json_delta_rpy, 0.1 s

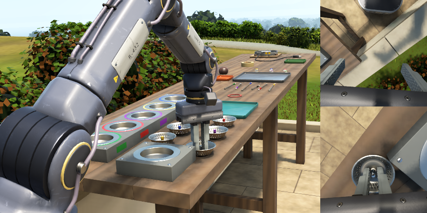R 402 -599 841, 0 0 -100, 0 100 0, 13. L 444 -41 1106, 0 0 -100, 0 100 0, 110. Camera -523 -188 1191, 92 -31 -23, -33 -94 -6

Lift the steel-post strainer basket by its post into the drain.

{"right": {"grip": 0.00}}
